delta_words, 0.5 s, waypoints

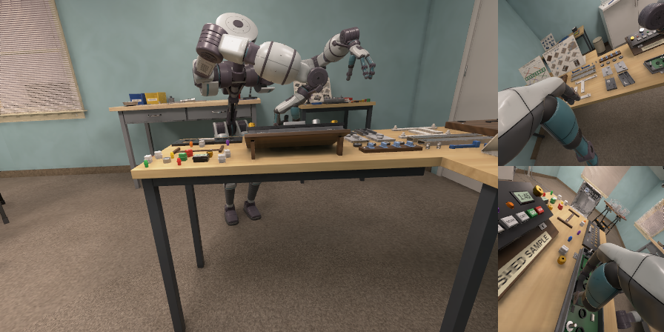R 149 176 979, -3 100 5, -99 -4 10, 15, tips 22 33 153, 24 81 155, 9 56 79. L 599 -51 1320, 0 100 0, -30 0 95, 119, tips 22 14 152, 30 -130 154, 6 -130 154. Base. Camera 969, -2 31 95, 100 5 0

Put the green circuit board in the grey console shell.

R right 0 tipaway 0 open 8t499494500i498506500m500498509 L left 1 B500500500
